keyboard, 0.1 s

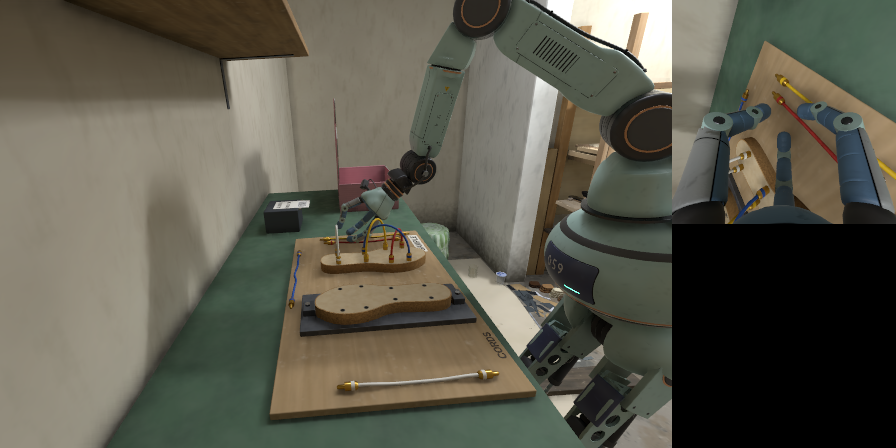R 14 343 836, -75 67 -1, 67 75 1, 36, tips 0 -26 147, 23 13 147, -22 13 147. Base. Camera 393, -2 36 93, 100 5 0

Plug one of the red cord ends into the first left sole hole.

> a6 f6 x10 thumb 0 1 0
